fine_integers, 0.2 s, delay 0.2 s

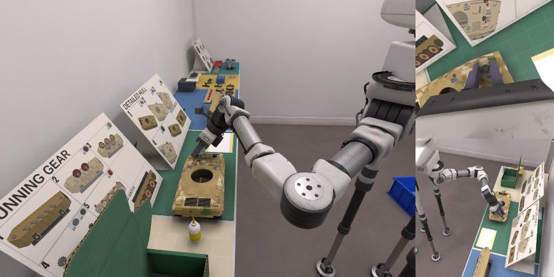R 784 -95 71, 57 -4 -82, -24 -96 -12, 23. Camera 659 580 528, 10 -86 -50, -99 -9 -4
78357,-9541,7118,-29283,4129,-9319,2270

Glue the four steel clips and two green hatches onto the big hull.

78127,-9292,9630,-29284,4135,-9291,2274
